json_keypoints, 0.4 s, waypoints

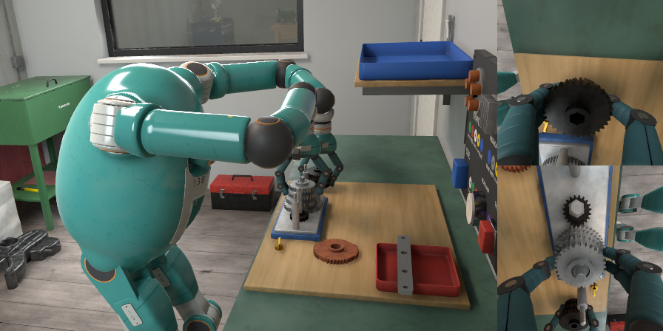R 399 17 86, -2 1 -100, -100 0 2, 68, tips 0 -44 145, 12 41 146, -12 42 146. L 425 200 34, -2 0 -100, 100 0 -2, 44, tips 0 33 145, 12 -27 146, -12 -29 146. Base. Camera 557 -1138 573, -23 91 -34, 97 23 -6
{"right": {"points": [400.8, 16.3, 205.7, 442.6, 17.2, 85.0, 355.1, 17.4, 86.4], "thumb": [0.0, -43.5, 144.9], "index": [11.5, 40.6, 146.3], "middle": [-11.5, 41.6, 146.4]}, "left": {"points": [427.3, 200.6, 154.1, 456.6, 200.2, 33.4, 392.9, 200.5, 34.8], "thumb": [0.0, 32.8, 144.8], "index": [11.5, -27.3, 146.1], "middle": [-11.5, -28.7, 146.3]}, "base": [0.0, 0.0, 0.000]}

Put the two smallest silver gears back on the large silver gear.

{"right": {"points": [400.6, 16.1, 229.5, 447.5, 17.0, 108.7, 349.8, 17.2, 110.4], "thumb": [0.0, -48.3, 144.9], "index": [11.5, 47.0, 146.3], "middle": [-11.5, 47.4, 146.4]}, "left": {"points": [427.2, 200.8, 176.9, 449.1, 200.3, 56.4, 400.4, 200.6, 57.4], "thumb": [0.0, 0.7, 132.8], "index": [11.5, -0.3, 137.0], "middle": [-11.5, 0.6, 136.1]}, "base": [-0.1, -0.2, 0.000]}
